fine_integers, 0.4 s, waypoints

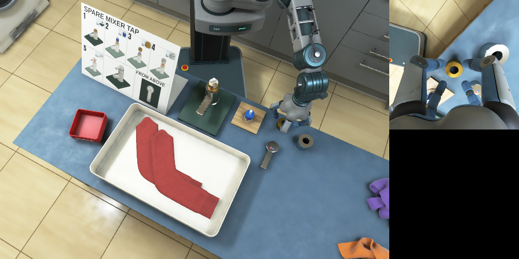R 602 224 60, 0 0 -100, 88 -48 0, 60, tips 0 -39 157, 39 0 157, 0 39 157, -39 0 157. Base. Camera 1047 -143 1057, -39 1 -92, 4 100 0
60170,22424,5961,27038,15990,49,5995,0,-3946,15711,3912,0,15712,0,3949,15734,-3929,0,15750,0,0,0

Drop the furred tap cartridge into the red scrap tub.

59844,21615,15727,30161,8713,598,6365,0,-4107,15707,4142,0,15708,0,4180,15730,-4161,0,15745,12,0,0
